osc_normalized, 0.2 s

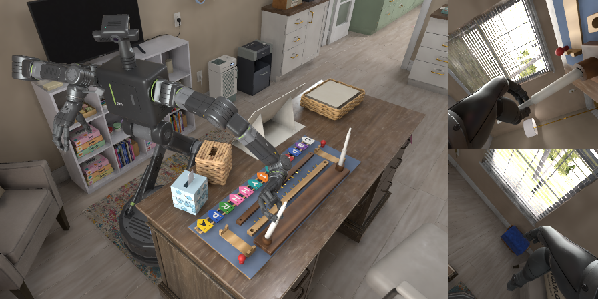R 429 76 1148, 0 0 -100, 100 0 0, 96, tips 15 -12 123, 21 106 124, 4 106 125, -13 107 122, -28 104 102. L 321 816 974, 68 70 -22, -73 67 -11, 9, tips 15 -35 124, 24 -60 125, 6 -60 125, -10 -43 56, -21 -40 52. Base. Camera 1047 972 1838, -70 -34 -62, -43 90 -1

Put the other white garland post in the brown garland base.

[0.000, 0.000, 0.000, 0.000, 0.000, 0.000, -1.00, 0.000, 0.000, 0.000, 0.000, 0.000, 0.000, 0.000, 0.000, 0.000, 0.000, 0.000, 0.000, 0.000, 0.000, 0.000, -0.003, -0.007, -0.003, 0.036, -0.016, -0.001, 1.00, 0.000, 0.000, 0.000, 0.000, 0.000, 0.000, 0.000, 0.000, 0.000, 0.000, 0.000, 0.000, 0.000, 0.000, 0.000, 0.000, 0.000, 0.000]
